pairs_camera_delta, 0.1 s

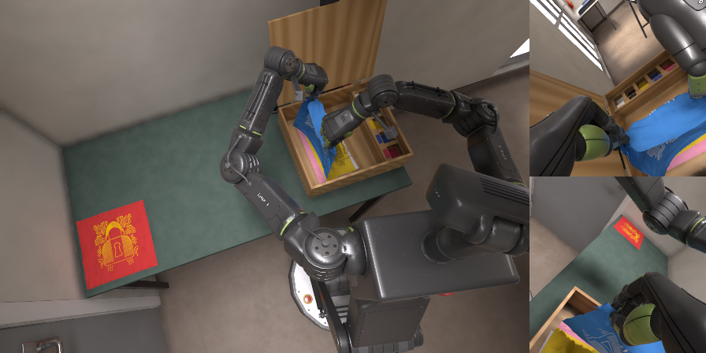R 207 -100 1000, 4 31 95, -93 35 -7, 0, tips 18 48 120, 22 59 125, 5 38 120, -12 48 122, -28 49 109. L 149 -251 1045, 3 33 94, -94 32 -8, 0, tips 13 -52 122, 22 -48 125, 2 -48 126, -12 -47 121, -28 -49 109. Base. Camera 1194, -3 -32 -95

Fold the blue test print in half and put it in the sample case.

R: position x=+2 y=+6 z=+20 rotation rx=+0.1 ry=+0.0 rz=+0.0 thumb thumb_x=+1 thumb_y=+20 thumb_z=-11 index index_x=-1 index_y=-17 index_z=-7 middle middle_x=+0 middle_y=+0 middle_z=+0 ring ring_x=+0 ring_y=+0 ring_z=+0 little little_x=+0 little_y=+0 little_z=+0 | L: position x=+2 y=+7 z=+20 thumb thumb_x=+6 thumb_y=-29 thumb_z=-17 index index_x=-4 index_y=+19 index_z=-10 middle middle_x=+3 middle_y=+10 middle_z=-6 ring ring_x=+0 ring_y=+0 ring_z=+0 little little_x=+0 little_y=+0 little_z=+0 | base forward=+0 left=+0 turn_left=+0.0
